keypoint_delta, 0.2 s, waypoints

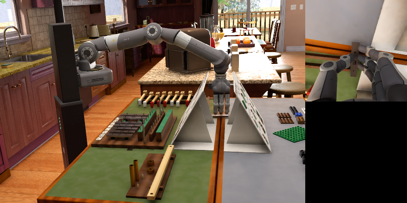R 340 585 1814, 0 100 0, -10 0 -100, 8, tips 0 -17 176, 30 15 178, 0 15 178, -30 15 178. Base. Camera 627, -2 27 96, 100 6 0

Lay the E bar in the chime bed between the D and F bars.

R500509500501500504499500495t500498500i500502500m500501500r500502500 B500500500
